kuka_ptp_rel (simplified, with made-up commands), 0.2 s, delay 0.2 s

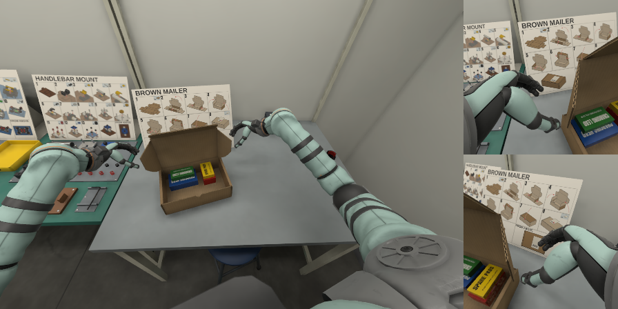R joints 33 44 -8 96 81 -74 62, 579 -244 968, 8 63 -77, 99 -13 0, 57, tips 13 4 105, 17 74 106, 4 74 105. L joints 45 34 -22 93 72 -72 70, 598 109 968, 1 -64 -77, -100 -2 0, 57, tips 12 -5 105, 18 -74 105, 4 -74 105. Torso joints 263. Base. Head -22 40. Camera 128 -33 1391, 64 -29 -71, -37 -93 4

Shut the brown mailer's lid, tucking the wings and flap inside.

R: PTP_REL {A1 0.45, A2 -1.87, A3 1.63, A4 -4.91, A5 8.14, A6 2.80, A7 -10.54}
R: GRIP(57.4)
L: PTP_REL {A1 0.25, A2 -1.15, A3 1.46, A4 -4.87, A5 7.98, A6 4.59, A7 -10.97}
L: GRIP(57.2)
